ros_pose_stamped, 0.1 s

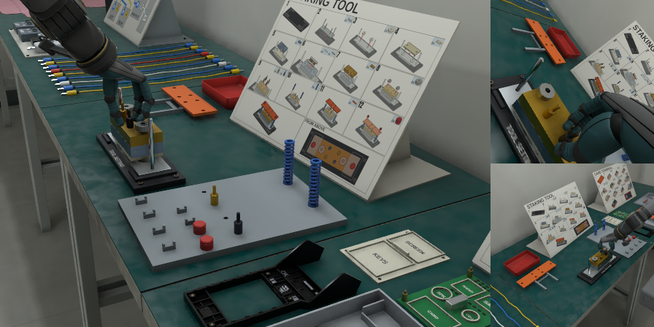R 419 35 91, 0 0 -100, 97 25 0, 18, tips 12 24 105, 18 54 105, 3 55 106. Base. Camera 176 -869 434, 42 81 -42, 89 -46 1
pose: {position: {x: 0.4194, y: 0.0354, z: 0.0906}, orientation: {x: -0.612, y: -0.791, z: 0.002, w: 0.000}}
gripper: {position: 0.0177}
thumb: {thumb_x: 0.0123, thumb_y: 0.0240, thumb_z: 0.1047}
index: {index_x: 0.0177, index_y: 0.0539, index_z: 0.1053}
middle: {middle_x: 0.0030, middle_y: 0.0548, middle_z: 0.1056}
base: {forward: 0.0000, left: 0.0000, turn_left: 0.000}

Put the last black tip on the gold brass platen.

pose: {position: {x: 0.4202, y: 0.0333, z: 0.0989}, orientation: {x: -0.612, y: -0.791, z: 0.002, w: 0.000}}
gripper: {position: 0.0179}
thumb: {thumb_x: 0.0125, thumb_y: 0.0234, thumb_z: 0.1047}
index: {index_x: 0.0177, index_y: 0.0543, index_z: 0.1053}
middle: {middle_x: 0.0030, middle_y: 0.0551, middle_z: 0.1056}
base: {forward: 0.0001, left: 0.0000, turn_left: 0.000}
